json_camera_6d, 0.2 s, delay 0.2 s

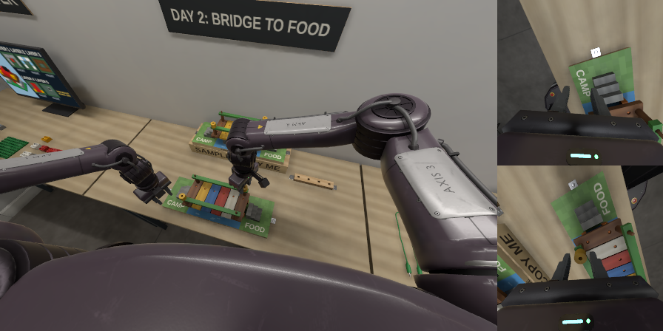R -16 84 656, 0 55 83, -62 66 -44, 36. L -349 132 688, 0 55 83, 62 -65 43, 40. Base. Head 8 56. Camera 748, 0 -56 -83
{"right": {"position": [-0.016, 0.084, 0.656], "rotation": [0.788, 0.514, -0.339, -0.616, 0.656, -0.437], "gripper": 0.036}, "left": {"position": [-0.349, 0.132, 0.688], "rotation": [-0.782, -0.519, 0.344, 0.623, -0.653, 0.431], "gripper": 0.040}, "base": [0.000, 0.000, 0.000], "head": [0.135, 0.978]}

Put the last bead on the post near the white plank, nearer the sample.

{"right": {"position": [0.005, 0.088, 0.612], "rotation": [0.788, 0.513, -0.341, -0.616, 0.655, -0.438], "gripper": 0.070}, "left": {"position": [-0.349, 0.132, 0.687], "rotation": [-0.783, -0.519, 0.344, 0.623, -0.653, 0.431], "gripper": 0.040}, "base": [0.000, 0.000, 0.000], "head": [0.134, 0.978]}
